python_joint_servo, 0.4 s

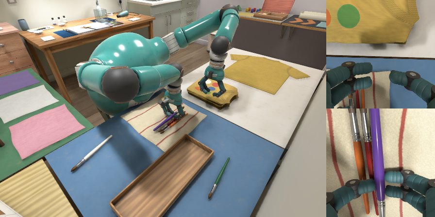R joints 138 45 -93 127 -79 71 109, 341 -5 17, 0 1 -100, -100 1 0, 11, tips 0 -15 130, 12 13 131, -12 13 130. L joints 151 78 -105 125 -67 77 70, 419 174 92, -1 -1 -100, 100 -1 -1, 23, tips 0 21 130, 12 -19 131, -12 -19 131. Torso joints 310. Base. Camera 751 -491 576, -54 56 -63, 72 69 -1
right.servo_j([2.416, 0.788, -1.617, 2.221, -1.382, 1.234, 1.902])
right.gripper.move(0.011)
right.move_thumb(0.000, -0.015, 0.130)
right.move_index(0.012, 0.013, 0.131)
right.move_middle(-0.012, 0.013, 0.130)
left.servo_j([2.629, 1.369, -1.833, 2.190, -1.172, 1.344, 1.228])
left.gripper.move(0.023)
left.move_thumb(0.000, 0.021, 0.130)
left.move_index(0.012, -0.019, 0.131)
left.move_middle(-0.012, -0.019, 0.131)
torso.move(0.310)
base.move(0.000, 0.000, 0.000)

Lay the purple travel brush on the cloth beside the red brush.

right.servo_j([2.448, 0.793, -1.633, 2.220, -1.357, 1.219, 1.892])
right.gripper.move(0.012)
right.move_thumb(0.000, -0.017, 0.130)
right.move_index(0.012, 0.014, 0.131)
right.move_middle(-0.012, 0.014, 0.130)
left.servo_j([2.630, 1.368, -1.832, 2.189, -1.171, 1.345, 1.228])
left.move_thumb(0.000, 0.020, 0.130)
left.move_index(0.012, -0.019, 0.130)
left.move_middle(-0.012, -0.019, 0.130)
